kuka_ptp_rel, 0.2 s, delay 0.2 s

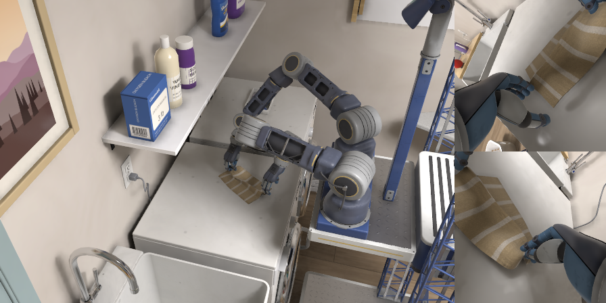R joints 47 76 39 94 -26 22 -76, 677 -217 41, -6 -12 -99, 38 91 -14, 0, tips 7 42 103, 19 42 106, 4 52 104, -11 43 102. L joints -14 84 52 108 83 -82 1, 500 -149 38, -5 -11 -99, -52 -85 12, 52, tips 12 -7 105, 18 -71 105, 3 -71 105, -11 -72 102. Torso joints 735. Camera 259 1223 1377, 23 -73 -64, -96 -29 -1

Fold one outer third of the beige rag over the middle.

R: PTP_REL {A1 4.04, A2 1.22, A3 1.08, A4 1.24, A5 0.49, A6 -1.57, A7 -0.79}
R: SET_thumb({thumb_x -1.4, thumb_y -0.2, thumb_z 3.2})
R: SET_index({index_x 0.6, index_y 1.4, index_z 1.6})
R: SET_middle({middle_x 0.3, middle_y -1.6, middle_z -0.7})
R: SET_ring({ring_x 0.6, ring_y -6.6, ring_z -3.4})
L: PTP_REL {A1 -1.37, A2 -0.07, A3 -0.74, A4 -0.11, A5 -0.75, A6 -0.61, A7 -1.09}
L: GRIP(52.9)
